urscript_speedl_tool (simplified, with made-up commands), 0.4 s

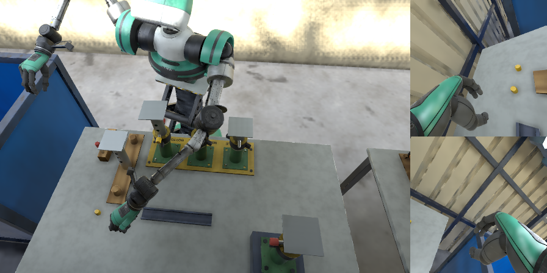R -656 685 726, -15 88 -45, -27 -47 -84, 31, tips 15 23 125, 24 70 125, 6 69 126, -10 40 66, -22 39 59. L -304 943 292, -5 100 -4, 85 6 52, 40, tips 15 -19 124, 24 -74 126, 6 -74 125, -10 -40 66, -22 -39 60. Base. Camera 1074, -1 81 58, 100 1 0

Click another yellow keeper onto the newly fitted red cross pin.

right: speedl(in_tool([0.000, 0.000, 0.000, 0.00, 0.00, 0.00]), a=5)
right: rq_move(172)
right: set_thumb([0.000, 0.000, 0.000])
right: set_index([0.000, 0.000, 0.000])
right: set_middle([0.000, 0.000, 0.000])
right: set_ring([0.000, 0.000, 0.000])
right: set_little([0.000, 0.000, 0.000])
left: speedl(in_tool([0.105, -0.052, 0.076, -0.02, -0.65, 0.27]), a=5)
left: rq_move(148)
left: set_thumb([0.000, 0.000, 0.000])
left: set_index([0.000, 0.000, 0.000])
left: set_middle([0.000, 0.000, 0.000])
left: set_ring([0.000, 0.000, 0.000])
left: set_little([0.000, 0.000, 0.000])
set_base([0.000, 0.000, 0.000])
